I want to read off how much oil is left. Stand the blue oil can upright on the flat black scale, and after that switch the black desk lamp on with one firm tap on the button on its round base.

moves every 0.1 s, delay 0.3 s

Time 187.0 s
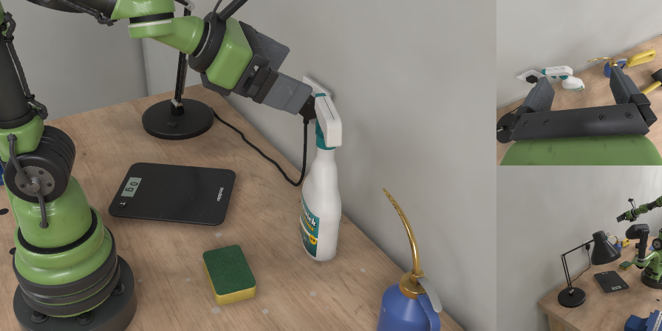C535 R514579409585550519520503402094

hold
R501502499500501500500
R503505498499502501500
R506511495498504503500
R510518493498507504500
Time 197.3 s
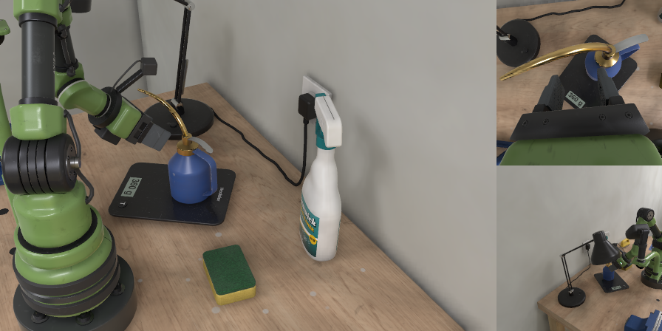C535 R456637469553573544565499424056

R491542563501484495484
R506536563507495493500
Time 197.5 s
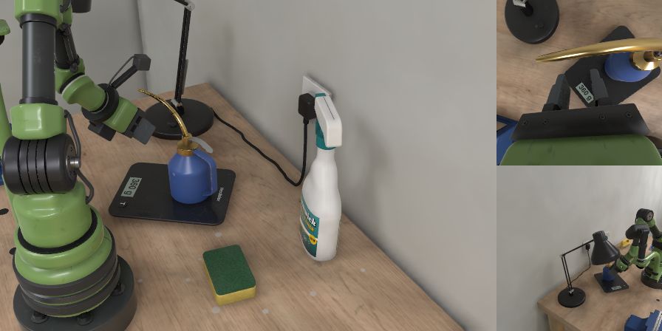C535 R448641478538578550581498441036

R518527562513504492500
R526515560517511492500
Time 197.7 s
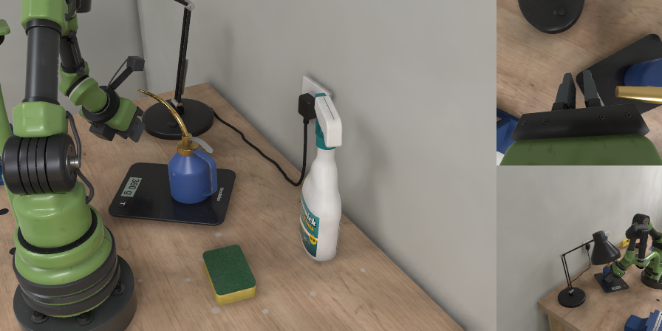C535 R444646485531580552588497453016

R530504557519514492500
R530497550518514494500
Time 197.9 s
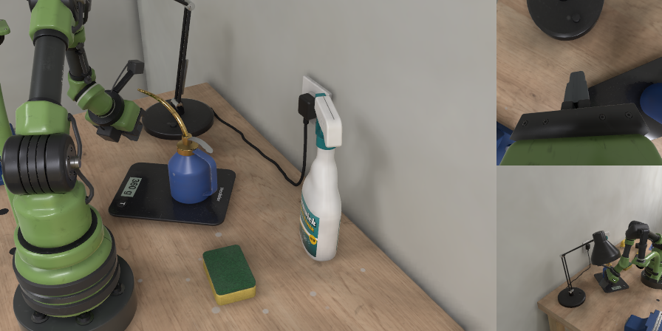C535 R443654498530578556591494460000

R528494541516513495500
R523494530513510497500
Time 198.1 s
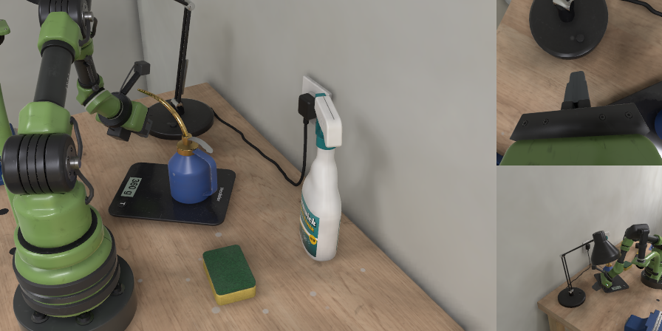C535 R447657508536571560589493455000

R516495520510507498500
R510496512
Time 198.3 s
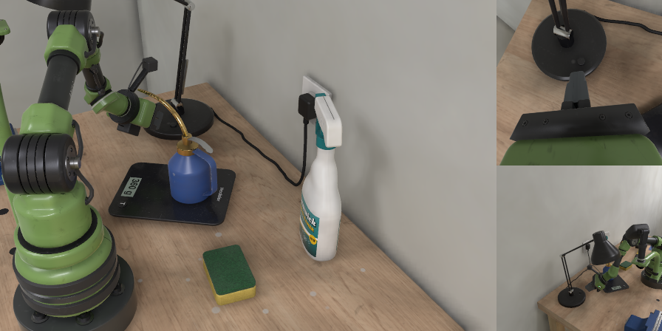C535 R452657517544563564585495447000

R505498506
hold
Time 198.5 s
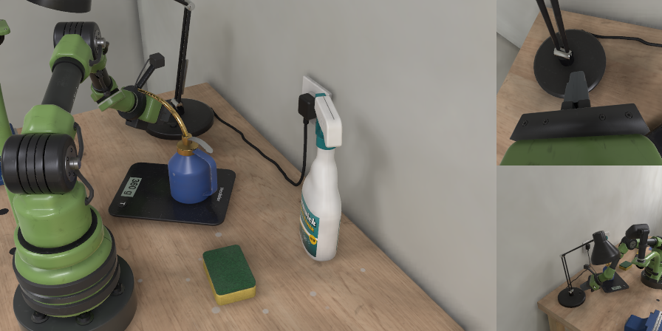C535 R456656522549557566581497442000

hold
hold
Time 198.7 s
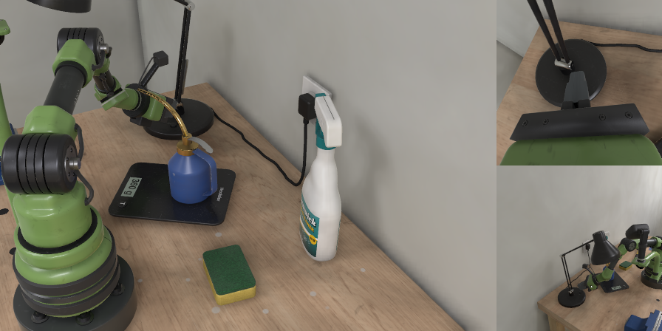C535 R458655525551554567580499439000

R500507500
R500514500
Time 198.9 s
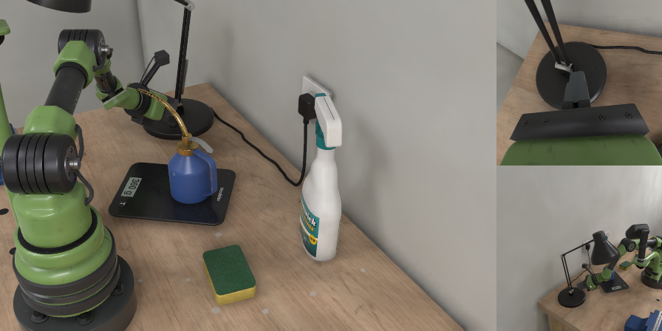C535 R459655525552553567579500439000

R500519500
R500519500
R500513500
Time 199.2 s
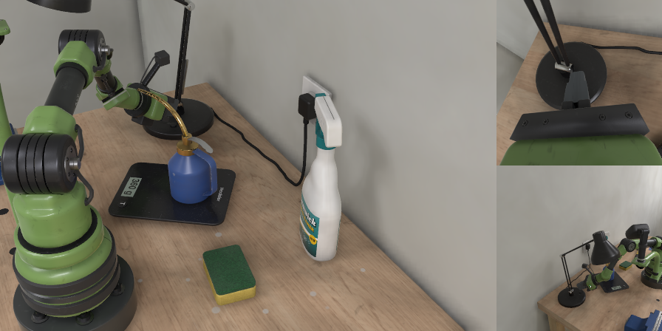C535 R459655525552553567579500439000

R500505500
R500490500
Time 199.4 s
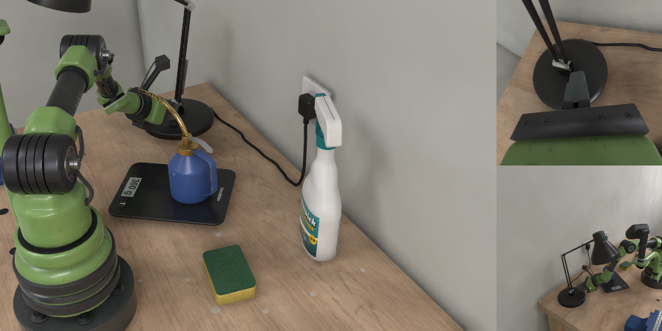C535 R459659525552553567579500439000

R500479499
R500478500
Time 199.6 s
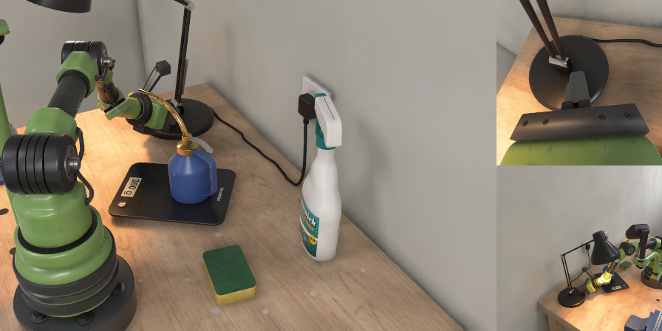C535 R459661525552553567579500439000

hold
hold
